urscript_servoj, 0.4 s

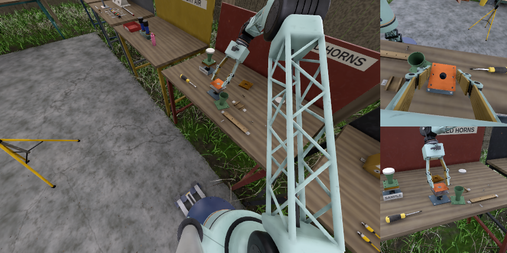R joints -18 64 54 -156 -91 38, 838 405 122, -54 25 -81, 43 90 0, 89. Torso joints 143. Camera 43 242 710, 49 25 -84, 45 -89 0
servoj([-0.3138, 1.1087, 0.9384, -2.7272, -1.5857, 0.6557])
rq_move(127)
set_torso([0.143])

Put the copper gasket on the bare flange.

servoj([-0.3135, 1.1164, 0.9413, -2.7268, -1.5769, 0.6515])
rq_move(145)
